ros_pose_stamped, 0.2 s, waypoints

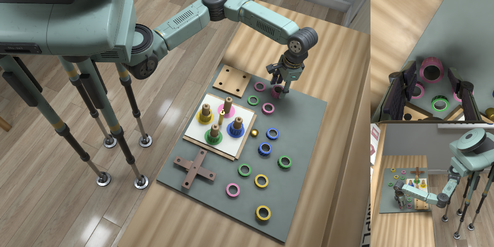R 768 -25 920, 0 -1 -100, 18 -98 1, 58. Base. Camera 419 -686 1819, -2 48 -88, 100 3 0
pose: {position: {x: 0.7675, y: -0.0249, z: 0.9195}, orientation: {x: 0.996, y: 0.088, z: -0.001, w: 0.003}}
gripper: {position: 0.0582}
base: {forward: 0.0000, left: 0.0000, turn_left: 0.000}

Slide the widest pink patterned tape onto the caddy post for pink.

pose: {position: {x: 0.7676, y: -0.0259, z: 0.9056}, orientation: {x: 0.996, y: 0.088, z: 0.000, w: 0.003}}
base: {forward: 0.0002, left: 0.0000, turn_left: 0.000}
